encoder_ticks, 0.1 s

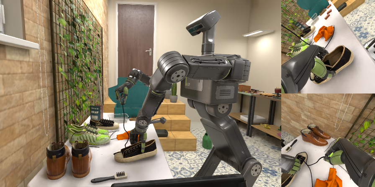R joints 31 67 -28 127 60 -65 63, 445 -228 266, 3 43 -90, 100 -10 -2, 0, tips 15 38 126, 17 52 126, 7 44 66, -10 42 58, -21 41 53. L joints 94 9 -141 95 -30 5 113, 382 -33 58, 1 0 -100, 3 100 0, 61, tips 16 -9 125, 21 -83 126, 4 -85 126, -13 -84 121, -27 -78 109. Torso joints 452. Base. Camera 643 811 467, -29 -95 -13, -96 29 2
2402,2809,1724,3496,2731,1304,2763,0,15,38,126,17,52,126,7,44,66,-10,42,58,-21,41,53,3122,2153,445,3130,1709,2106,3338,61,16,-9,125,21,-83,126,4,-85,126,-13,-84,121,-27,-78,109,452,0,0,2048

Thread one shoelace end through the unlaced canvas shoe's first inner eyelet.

2322,2781,1731,3500,2752,1443,2776,0,16,50,122,19,42,123,7,44,66,-10,42,58,-21,41,52,3198,2170,445,3187,1730,2120,3351,68,16,-5,125,21,-88,126,4,-90,126,-13,-90,121,-27,-84,109,452,0,0,2048
